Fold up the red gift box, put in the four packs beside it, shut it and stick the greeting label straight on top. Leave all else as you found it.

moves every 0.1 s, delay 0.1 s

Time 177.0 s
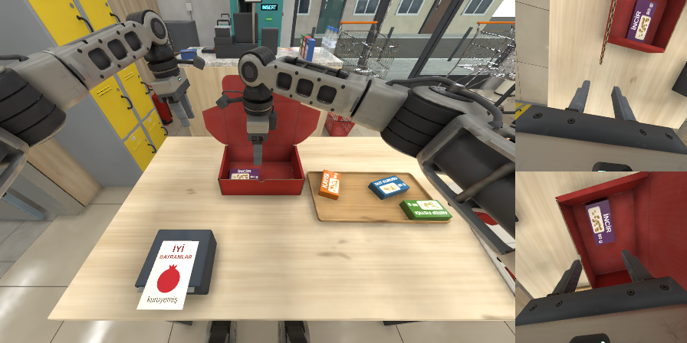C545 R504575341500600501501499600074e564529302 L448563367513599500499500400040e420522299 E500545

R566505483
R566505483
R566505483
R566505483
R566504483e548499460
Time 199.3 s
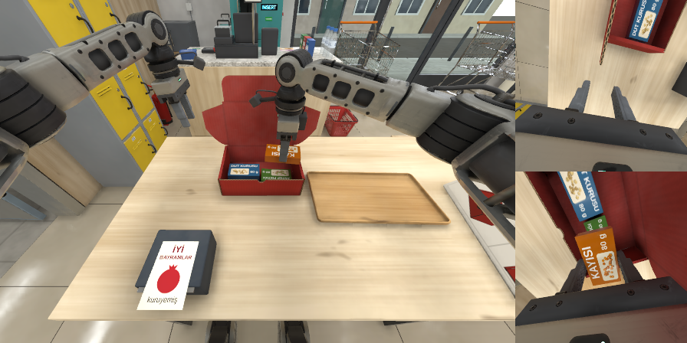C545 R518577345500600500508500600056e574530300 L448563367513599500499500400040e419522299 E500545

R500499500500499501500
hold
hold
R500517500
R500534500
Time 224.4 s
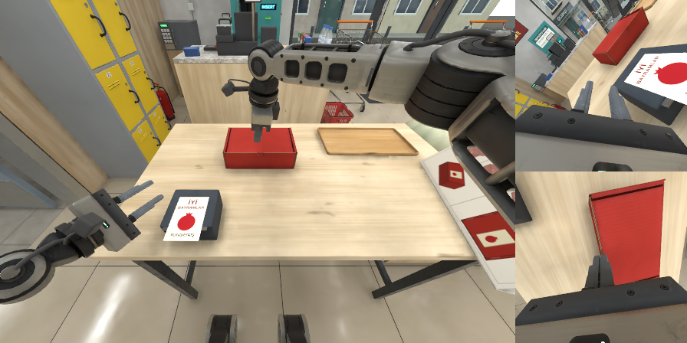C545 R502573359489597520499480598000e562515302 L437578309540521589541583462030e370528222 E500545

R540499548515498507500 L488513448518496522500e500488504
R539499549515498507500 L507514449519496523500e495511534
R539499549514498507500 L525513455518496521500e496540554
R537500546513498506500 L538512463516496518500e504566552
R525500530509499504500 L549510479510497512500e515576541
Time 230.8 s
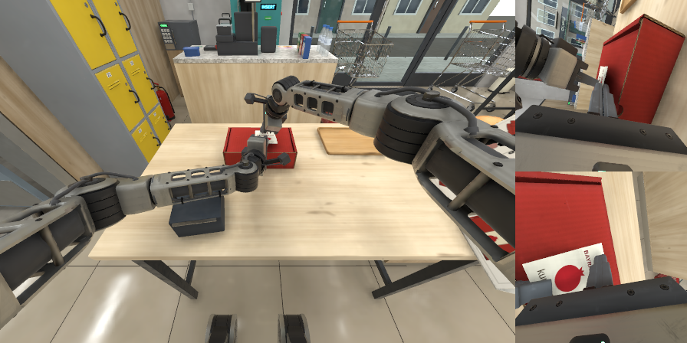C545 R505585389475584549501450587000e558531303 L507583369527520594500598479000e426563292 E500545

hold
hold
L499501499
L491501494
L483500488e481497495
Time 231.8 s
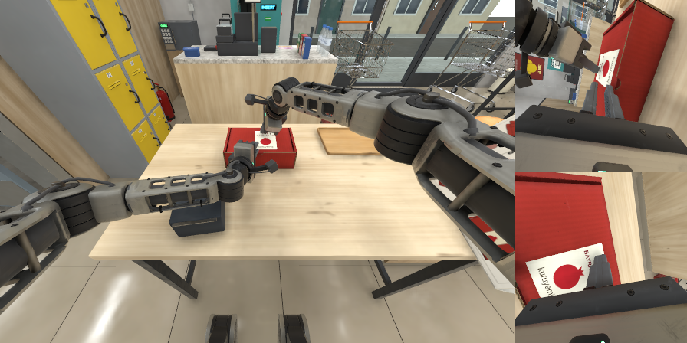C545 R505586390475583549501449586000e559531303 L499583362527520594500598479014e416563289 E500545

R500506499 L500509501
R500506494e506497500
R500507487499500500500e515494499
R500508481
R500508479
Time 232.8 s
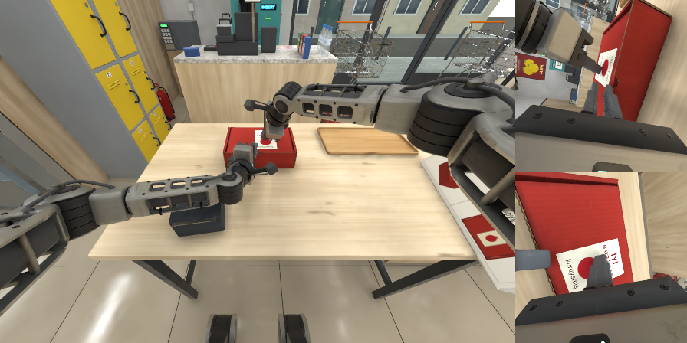C545 R505585379475582551501448585000e569526302 L499583362527519595500598481012e416563288 E500545

R500507480
R500506480
R500506480
R499506480e507494498
R500506482
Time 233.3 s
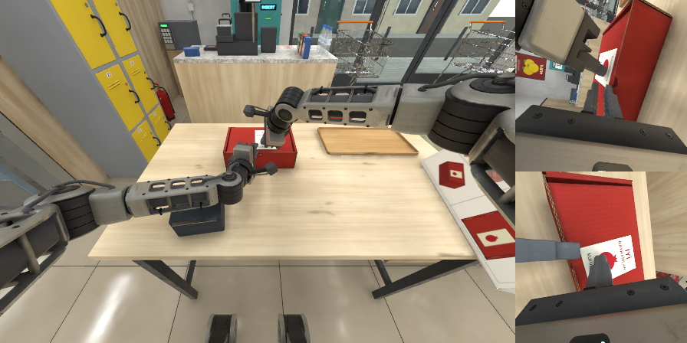C545 R505585371474583550501448586000e575525300 L499583362527519595500598481012e416563288 E500545

R500506487
hold
hold
R500505497
R500503498 L500505502
R499492498 L499494502
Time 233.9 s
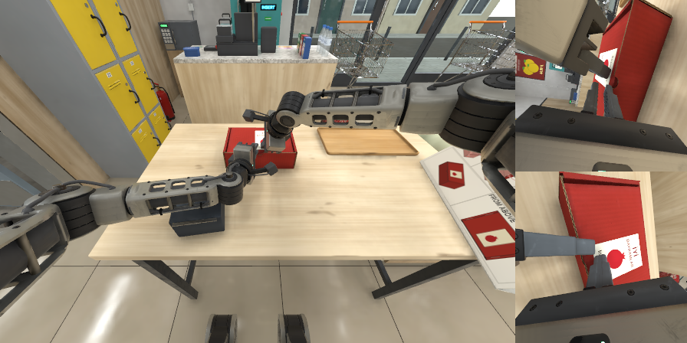C545 R505586366474583550501448586000e577523300 L499584362527519595500598481012e416564288 E500545

R502478498498502501540 L495481501499501500540
R520464495497509506500 L479472494500501500540
R540460490496516512500 L462472484500500500540e461479487
R551459488495520515500 L453474480500500500531e454477479
R552459487495520515500 L452475479e455477474
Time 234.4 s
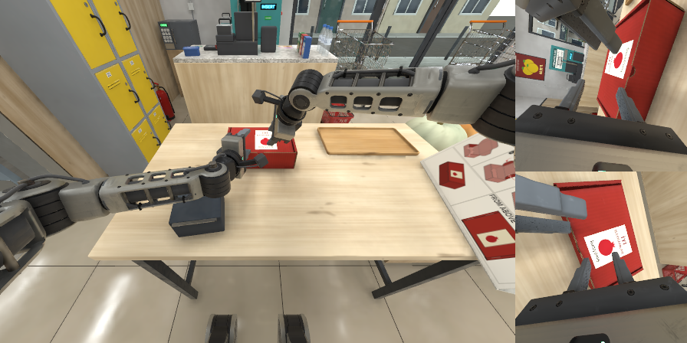C545 R513573363473583550516453587040e587518295 L490574358527520594500598479058e406558286 E500545

R552460487495520515500 L451476479
R553462486495520514500e541492464 L452475480
R555469480495518513500e539494460 L452475480
R556476474496516512500 L455477481
R557483471496514511500 L472486488
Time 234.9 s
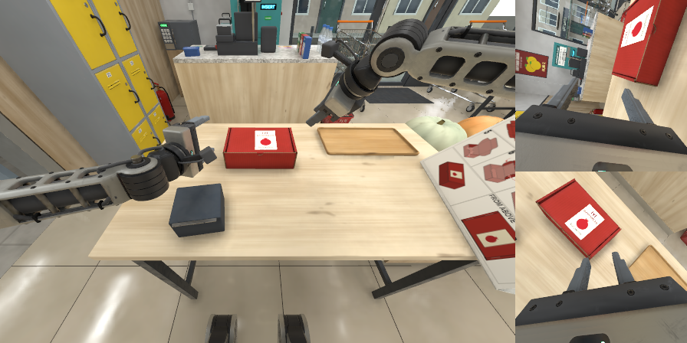C545 R541553355470579553556470577040e610513276 L464561347528520594500598479080e383544268 E500545

R558486469496513509500 L490495496
R558489469496513509500
R558488468497513509500
R558487468497513509500
R558488468497513509500
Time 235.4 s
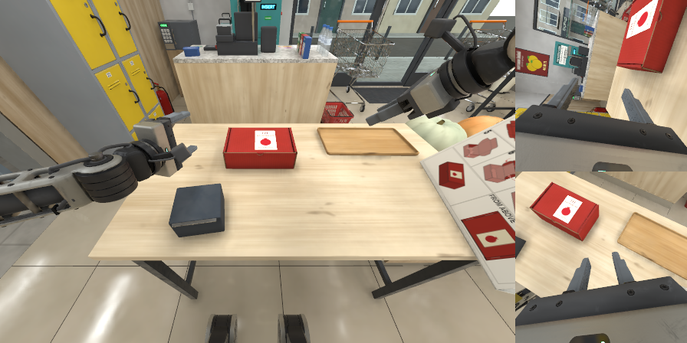C545 R572545338469577556578487561040e626520248 L457557344528520594500598480080e377540260 E500545

R557488468497513509500
R557487468497512509500
R558487468496512509500
R558488468496513509500e497517471
R558488468497513509500
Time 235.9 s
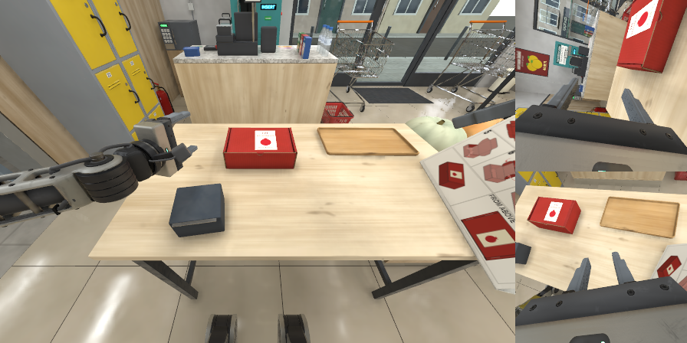C545 R603538321470575559591504541040e629528224 L457557344527520594500598480080e377540260 E500545

R558488469497513509500
R558488469496513509500
R559488469496513509500
R561490474496515510500
R563493480496517512500
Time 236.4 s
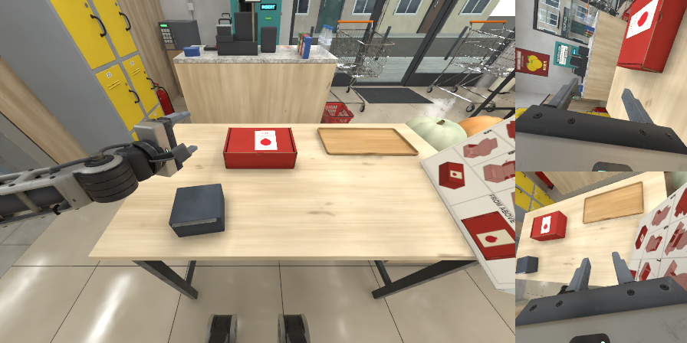C545 R633531303471573562596522518040e628534215 L457558344527520594500598480080e377540260 E500545

R565497490495519514500
R565500498495521514500
R557510502495517511500
R549519503496512508500
R539519503497509505500
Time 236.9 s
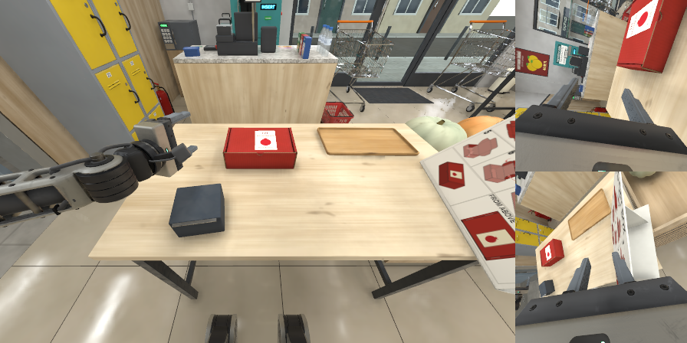C545 R666531297474571566588545485040e629527224 L457558344527520594500598480080e377540260 E500545

R521511502
hold
R501500502
hold
hold
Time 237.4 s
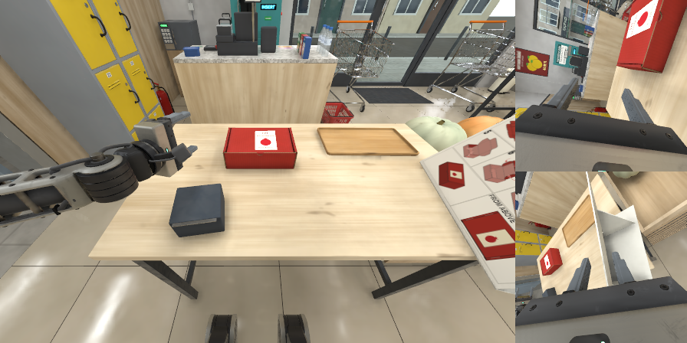C545 R676536298476571566584549478040e629524232 L457558344527520594500598480080e378540260 E500545

hold
hold
hold
R500501501
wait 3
R497509508
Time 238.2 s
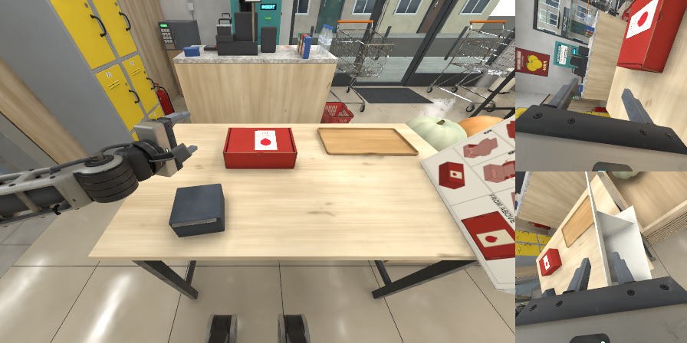C545 R676536298476572566584549477040e629524232 L457558344527520594500598480080e377540260 E500545

R494518515
R493522518
R493521517
R494516514
R497509509500501501460
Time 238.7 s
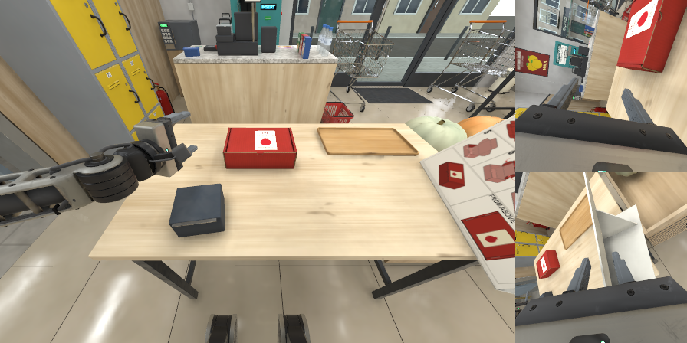C545 R674544305476572566584549477040e629526230 L457558344527520594500598480080e377540260 E500545

R499503503
R499501501501500500500
hold
R500501500
hold
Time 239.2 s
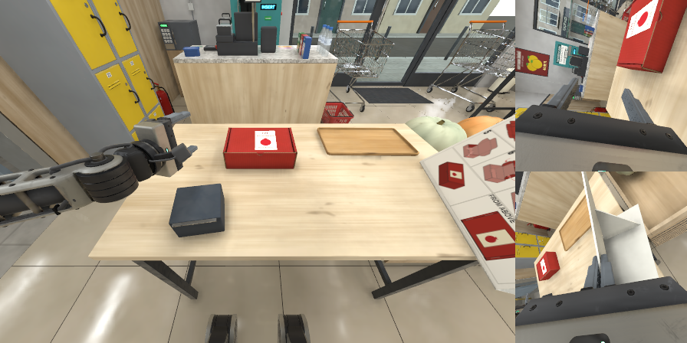C545 R673547308476571566584550477003e629526230 L457558344527520594500598480080e377540260 E500545

hold
R485491502500492499500
R469483504500483499500
R457484507500476500500
R452492507501473501500
R449498506501472501500
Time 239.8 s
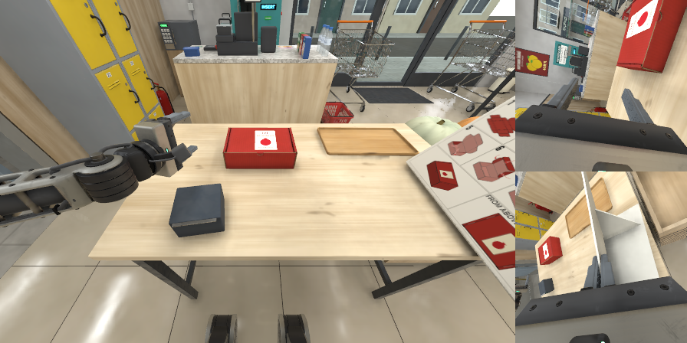C545 R662542309463572559587549495003e629525232 L457558344527520594500598480080e378540260 E500545

R448499505500473500500
R447498505500472500500
R446499506500472500500 L500500500
R445499506500472501500e498495515 Le500500501
R445499506500473501500
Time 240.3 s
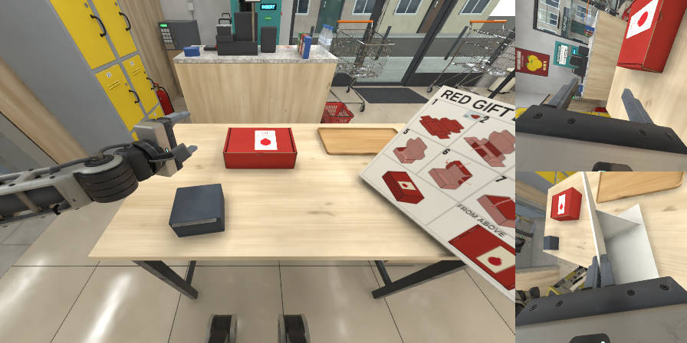C545 R634542312439572533578548540003e629525237 L457558344527520594500598480080e377540260 E500545

R445498507500473500500
R445500508500474500500
R445499509500475500500
R446499510500476501500
R447499512499478501500e487492533
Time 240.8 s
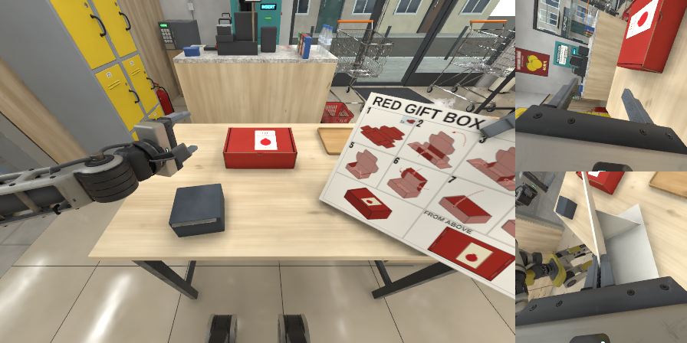C545 R604542317430572500549548572003e626522249 L457557344527520594500598480080e377540260 E500545

R448499514499480500500e483490536
R448499516500481500500
R449499518500482500500
R449498519500484500500
R450500520500487500500
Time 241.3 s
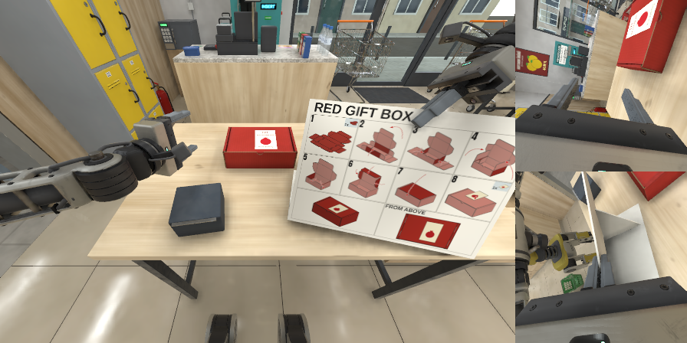C545 R576541325436572473518549585003e616518269 L457557344527520594500598479080e377540260 E500545

R454506520500489500500e468497534
R460511517499491500500e470498527
R476511510
R492509504500499500537
R501505500
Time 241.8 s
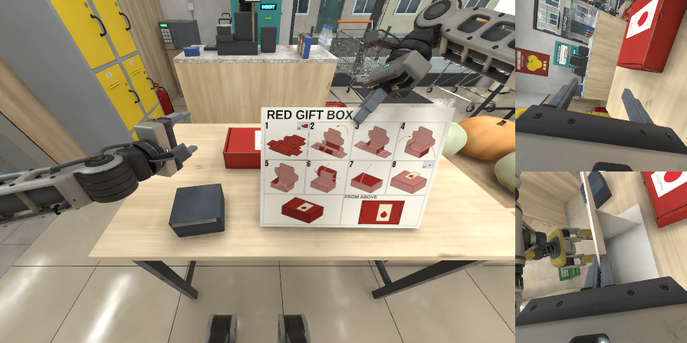C545 R554546334442572461502549587003e602517285 L457558344527520594500598479080e378540260 E500545

hold
hold
R502498501
R511485508
R519471514e482483511
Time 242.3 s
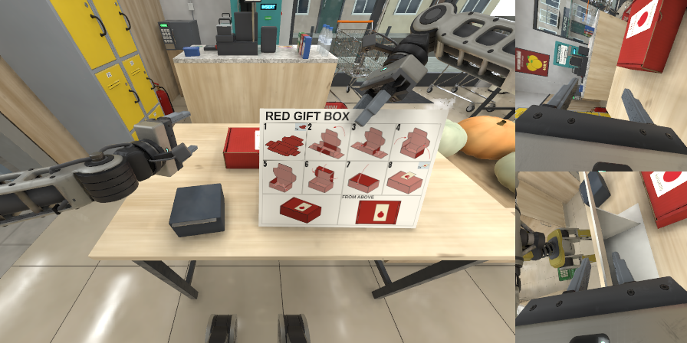C545 R554547334442572461502549587040e602518286 L457557344527520594500598480080e377540260 E500545

R518464505e488470502
R512464491e499462489
R508473475502499497500e517468475
R504486463504499495500e532481465
R503495456506498493500e536491460
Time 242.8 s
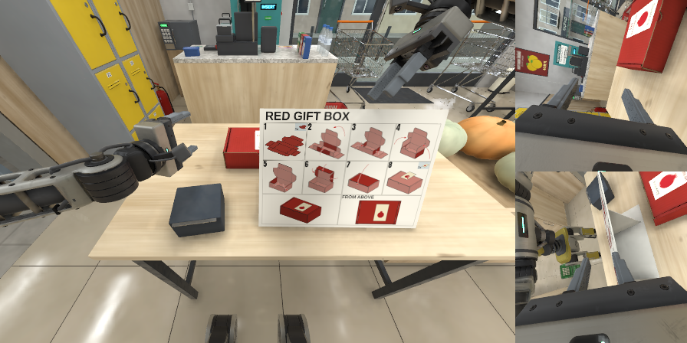C545 R562530332443573462503548588040e600504283 L457557344527520594500598480080e378540260 E500545

R502499453507497492540e533497459
R502501453507497491500e528501462
R502501455506498492500e523504467
R502501471504499495500e514503478
Re505501492
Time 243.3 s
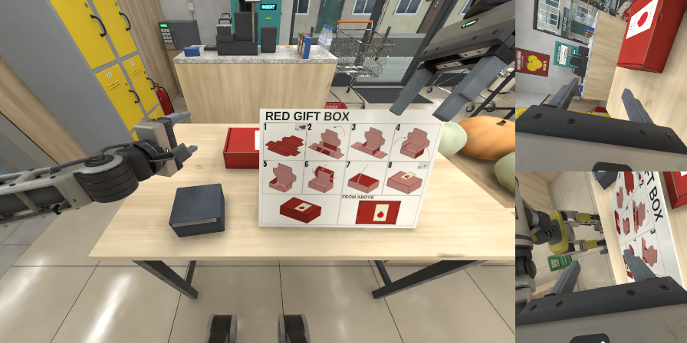C545 R562530308456584469505536593080e616502262 L457558344528520594500598480080e377540260 E500545

R500500500
hold
hold
hold
hold
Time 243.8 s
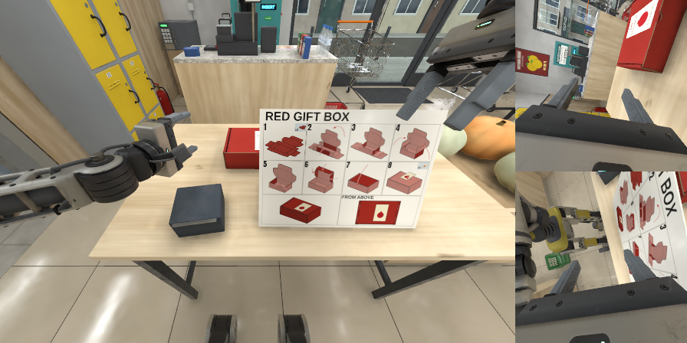C545 R563530306457585470505535594080e618503260 L457558344527520594500598480080e377540260 E500545

hold
hold
hold
hold
hold
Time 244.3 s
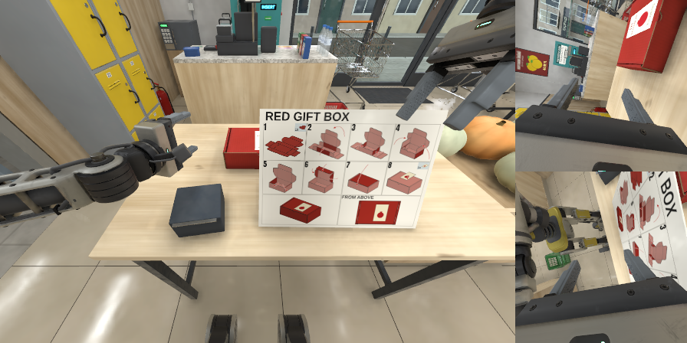C545 R563530306457585470505535594080e618503260 L457558344527520594500598480080e378540260 E500545

done
